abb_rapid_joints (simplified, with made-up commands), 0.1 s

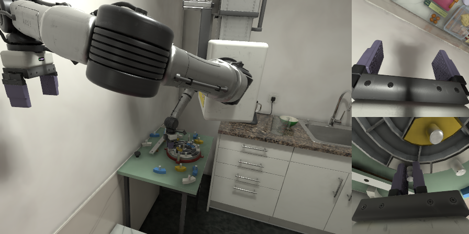R joints 10 68 -72 104 38 -46 25, 222 -408 878, 0 0 -100, -48 88 0, 13. L joints 114 57 -101 95 104 -98 38, 525 358 1427, 0 0 -100, 0 100 0, 94. Torso joints 604. Base. Camera 183 814 1572, 1 -93 -36, -100 -3 6
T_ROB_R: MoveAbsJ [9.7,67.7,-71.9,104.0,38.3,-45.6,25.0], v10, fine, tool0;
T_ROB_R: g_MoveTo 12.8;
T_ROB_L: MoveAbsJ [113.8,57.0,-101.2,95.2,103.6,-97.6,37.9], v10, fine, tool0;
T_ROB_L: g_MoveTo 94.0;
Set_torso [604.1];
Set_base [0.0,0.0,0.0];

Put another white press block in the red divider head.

T_ROB_R: g_MoveTo 27.8;
